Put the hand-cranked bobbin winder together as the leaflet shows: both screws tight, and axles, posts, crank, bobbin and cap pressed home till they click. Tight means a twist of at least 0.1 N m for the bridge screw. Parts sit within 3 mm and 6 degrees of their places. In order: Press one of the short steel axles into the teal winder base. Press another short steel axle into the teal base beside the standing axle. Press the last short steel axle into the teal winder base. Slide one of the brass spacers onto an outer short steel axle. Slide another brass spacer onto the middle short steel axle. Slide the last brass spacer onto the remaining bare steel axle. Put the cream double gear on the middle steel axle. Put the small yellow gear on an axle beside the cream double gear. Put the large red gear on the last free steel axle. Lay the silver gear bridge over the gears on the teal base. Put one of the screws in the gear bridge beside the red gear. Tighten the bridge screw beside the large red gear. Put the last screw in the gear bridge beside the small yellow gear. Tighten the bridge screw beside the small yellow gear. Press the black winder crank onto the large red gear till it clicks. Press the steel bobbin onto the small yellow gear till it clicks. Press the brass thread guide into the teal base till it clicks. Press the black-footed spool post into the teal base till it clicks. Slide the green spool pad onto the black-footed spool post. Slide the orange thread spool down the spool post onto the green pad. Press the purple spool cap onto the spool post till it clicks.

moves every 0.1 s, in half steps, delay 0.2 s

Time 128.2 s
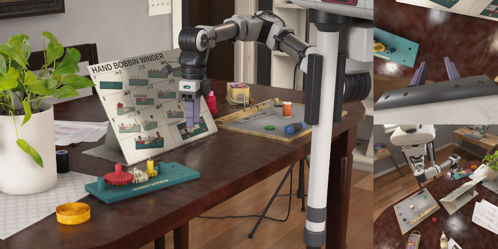C515 R509616669500600501539499592044e571558738

R556500599500554500500
R556500599500554500500
R554500598500554498500
R553500600500554498500
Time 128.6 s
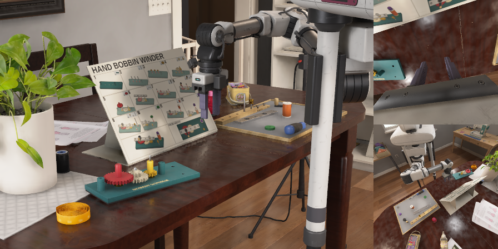C515 R521616691500600500572500569044e596556746

R551500600500554500500e604506502
R551500602500554500500e596508497
R549502602500554500500e587504491
R549504602500554500500e580500486
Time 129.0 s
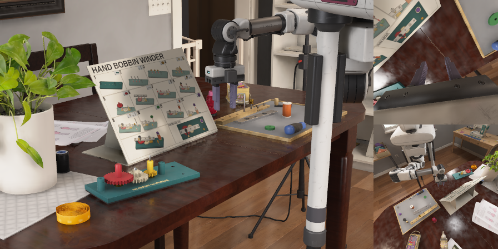C515 R533616712500600500594500535044e618557747

R547510599500552500500e570506486
R547516601502552498500e560506485
R547522601502552498500
R545526599500552500500
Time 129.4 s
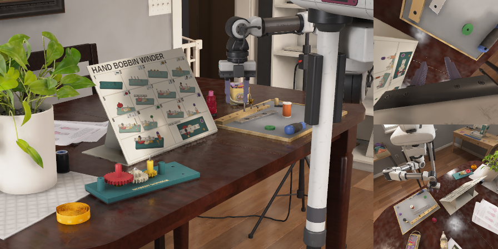C515 R543617734500600499600500495044e634558744

R545526599500552500500
R545526599502552500500
R544526595502550500500
R541524590502546500500
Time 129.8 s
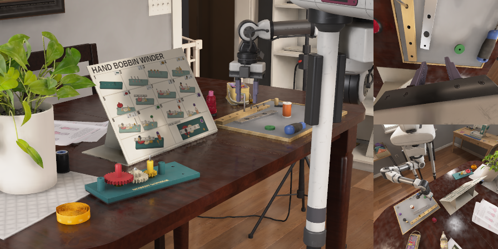C515 R554623756500600499590500457044e643561741

R533518572500536500500
R523512549500526500500
R511506525502514498500
R504502509
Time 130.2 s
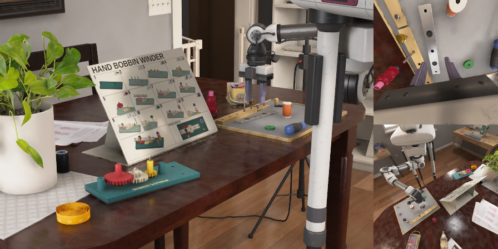C515 R562627773500600499573500431044e646563741

hold
hold
R500518500
R500538502
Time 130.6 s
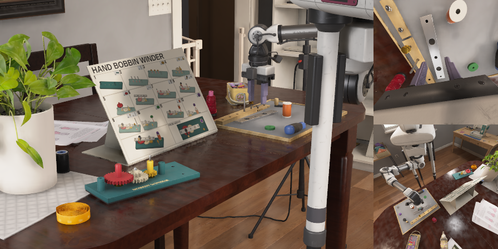C515 R563628775500600500570500429044e646562741

R500550502
R500550502500500502500
R500544500e503530507
R500532500500500500500
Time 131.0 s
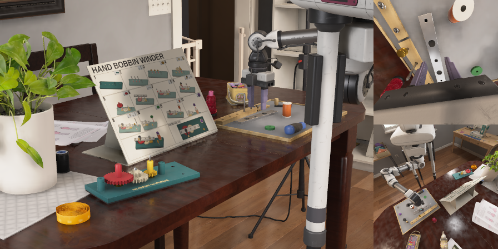C515 R563636775500600500570500429044e646567742

R500518500
hold
R500500500
R500500500500500500460
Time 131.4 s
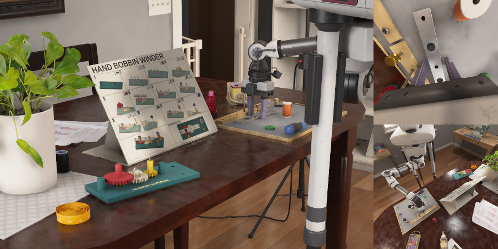C515 R563642775500600500570500429044e645570743

R500500500500500500460
R500500500500500500460
R500500500500500500461
hold
hold
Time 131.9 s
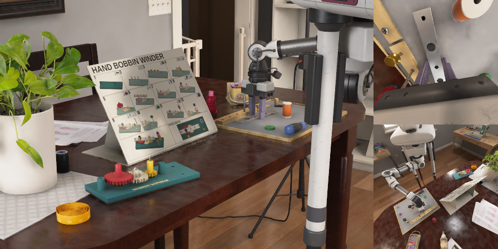C515 R563642775500600500570500429030e646570743

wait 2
R500474500
R500446500
R502418500
R499406496500498500500
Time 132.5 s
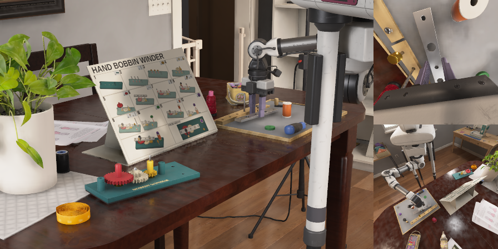C515 R563637775500600500570500429030e646567742

R493412472500488500500
R489430445500474500500
R482460419500462500500
R476484404498454500500
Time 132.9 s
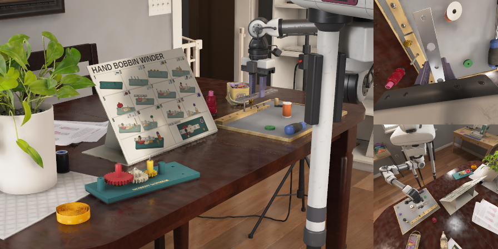C515 R561619769500600501577501436030e646558739

R469494398498450500500e491502504
R466496395498450500500e484504509
R464496395498450500500e471502513
R461494398500448500500e460500516
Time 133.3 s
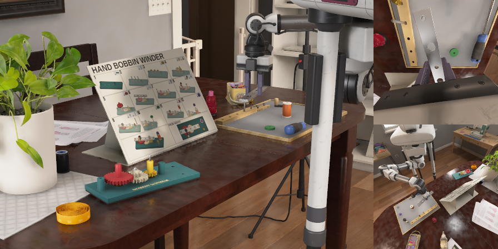C515 R555616748500600500594500467030e645557739

R457496400500448500500
R455498401500450500500
R452498403498450500500
R450498404498450500500
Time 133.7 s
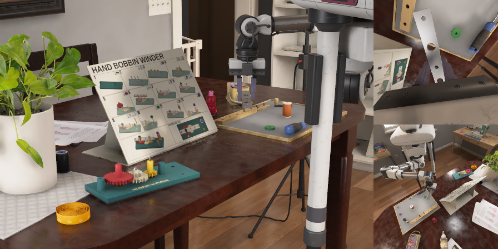C515 R546615726500600501600500505030e634556743

R447500406500450500500
R445500405500450500500
R444500405500450500500
R441500409500450500500e388504500
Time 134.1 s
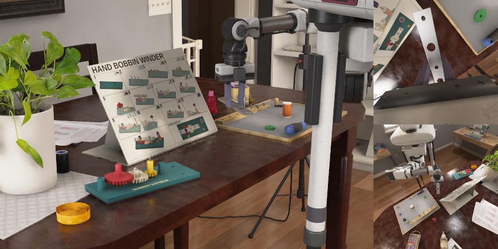C515 R535615706501600501591499541030e615555746

R440498411500450500500
R438498410498450500500
R438500410500450500500
R436500412500450502500
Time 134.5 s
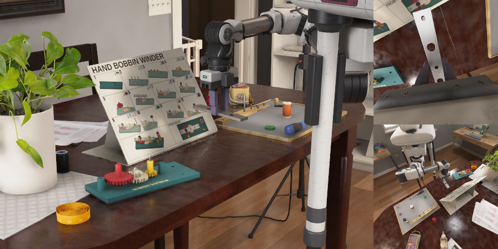C515 R522615686501600501569498572030e589555744

R436498414500450502500
R436500414500450500500
R434500413500450500500
R433500415500450502500e405520442
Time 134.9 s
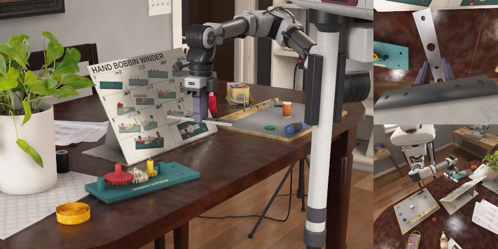C515 R508615667501600502537498593030e566556735

R433502415500450502500
R431506417500450502500
R431508417500450502500
R431508417500450502500
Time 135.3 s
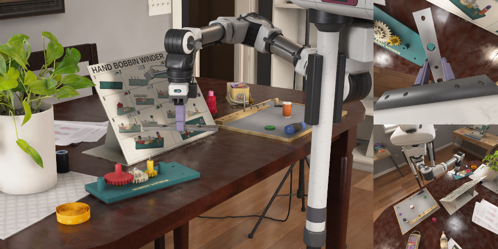C515 R493616649501600502500498600030e546560720

R431508417500450502500
R431508417500450502500
R434510422500452502500
R439508429500456502500
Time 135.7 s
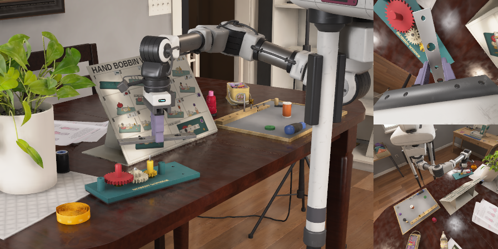C515 R479618630500600502463498593030e531564702

R450506443500466502500
R463504460500476502500
R479502482500488502500
hold
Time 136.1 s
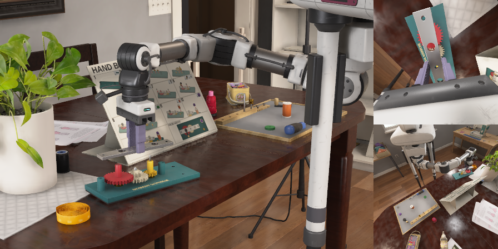C515 R468620617499600502439498580030e524567687

R500500502500500500500
hold
hold
R500504500
R500508500
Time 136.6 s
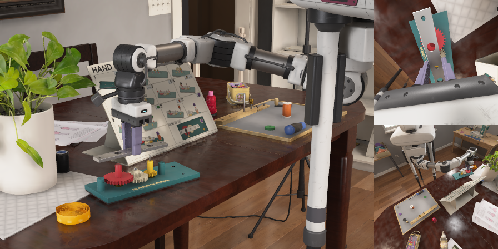C515 R467620617499600502438498579030e524567686

R500510500
R500510502
R500512502
R500512500500498500500
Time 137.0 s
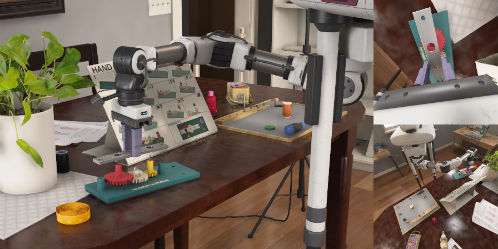C515 R467622617499600502438498579030e524568686

R500510500
R500510500
R500510500
R500510500
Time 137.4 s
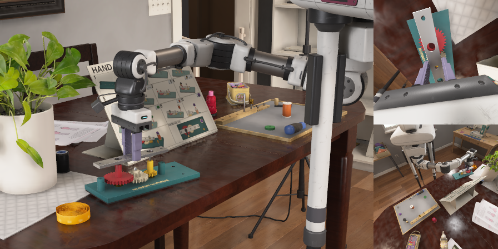C515 R467624617499600502438498578030e524569686

R500510500
R500510500
R500510500
R500512500
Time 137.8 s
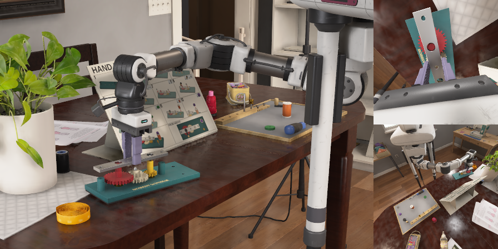C515 R467627617499600502438498578030e523571686

R500512500
R500510500
R500510500
R500512500
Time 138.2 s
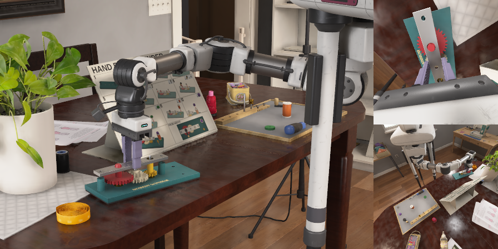C515 R467629617499600502438498578030e523572687

R500512500
R500510500
R500508500
hold
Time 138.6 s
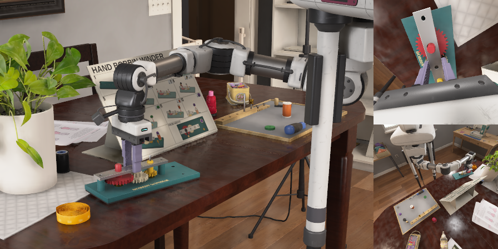C515 R467632617499600502438498578030e523573687

R500500500
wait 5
R500500500500500500510
hold
hold
hold
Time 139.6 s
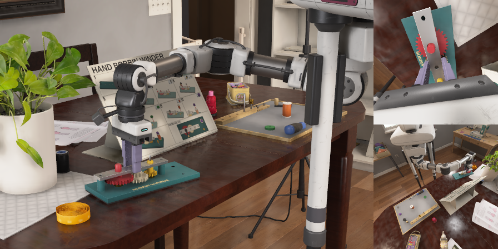C515 R467631617499600502438498578030e523573687

hold
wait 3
R500474500
R503450505500500500485
R516442530
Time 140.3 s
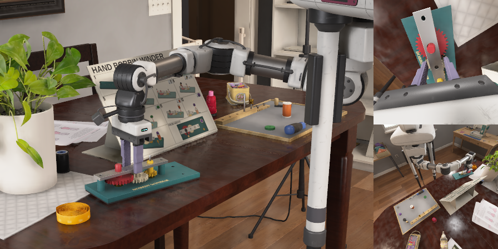C515 R467631617499600502438498578040e523572687

R531452557500502500500
R541466582
R549482591
R552490596500502498500
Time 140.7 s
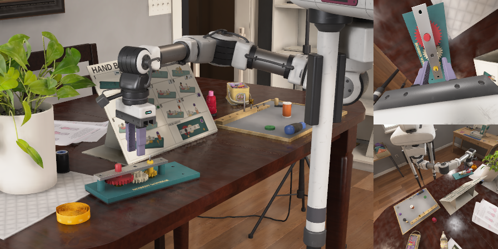C515 R472620625499600502438498579025e529566698

R552492598
R552492598498502498500
R552492598498502500500
R552494598500502500500
